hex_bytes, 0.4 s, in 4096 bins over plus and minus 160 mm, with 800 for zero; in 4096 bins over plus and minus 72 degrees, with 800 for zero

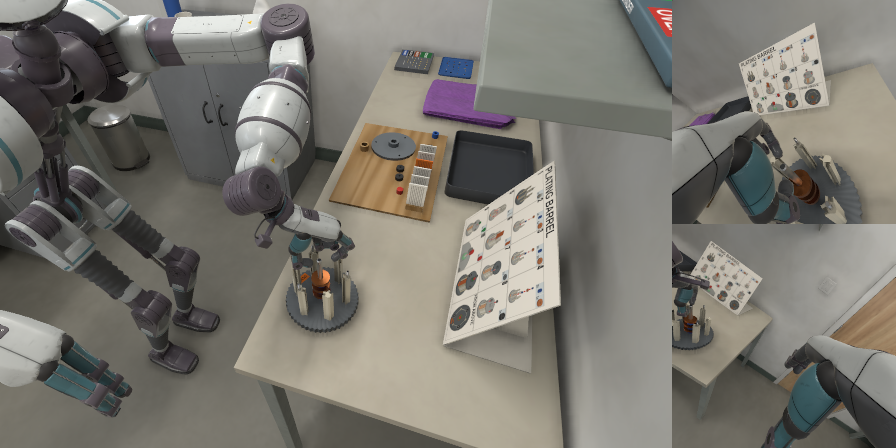R -361 505 193, 0 100 0, 96 0 -27, 119, tips 21 -14 152, 30 130 154, 6 130 155. L -43 700 532, 3 100 -5, -96 1 -28, 24, tips 25 -27 134, 26 -88 135, 9 -55 82. Base. Camera 844, -1 73 68, 100 2 0

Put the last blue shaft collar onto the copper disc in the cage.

80080080080080080000080080080080080080080080080048046274280A81C7EFD487F47E87F980181C7F9800806828800800800
